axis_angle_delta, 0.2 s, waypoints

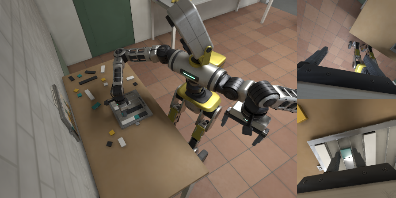R 393 -280 28, 0 0 -100, -31 -95 0, 39. L 301 349 377, 0 0 -100, 0 -100 0, 110. Base. Camera 757 368 975, -44 -48 -75, -69 72 -5

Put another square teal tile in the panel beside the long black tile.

right position: 0.0 0.0 0.0; rotation: 0.88 0.48 0.01 0.2; gripper: 4.4
left position: 0.0 0.0 0.0
